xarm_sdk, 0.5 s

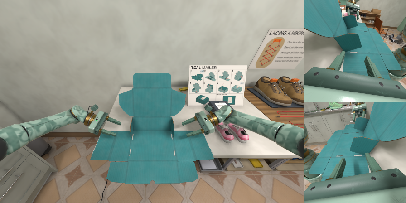R 518 -183 921, -10 90 -42, 98 15 9, 60. L 523 192 919, -10 -90 -42, -99 14 -8, 60. Base. Head 0 38. Camera 150 0 1395, 79 0 -62, 0 -100 0
right.set_servo_cartesian([518.1, -183.5, 920.9, 168.1, -64.4, 109.6])
right.set_gripper_position(465)
left.set_servo_cartesian([522.5, 192.1, 919.3, -169.1, -64.7, -108.1])
left.set_gripper_position(465)
base.move(0.0, 0.0, 0.0)
head.move(-0.1, 37.9)

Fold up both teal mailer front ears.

right.set_servo_cartesian([435.4, -210.2, 922.5, 145.0, -30.7, 157.7])
right.set_gripper_position(491)
left.set_servo_cartesian([439.0, 218.1, 920.8, -145.0, -31.3, -156.9])
left.set_gripper_position(491)
base.move(0.1, 0.0, 0.0)
head.move(0.0, 38.0)
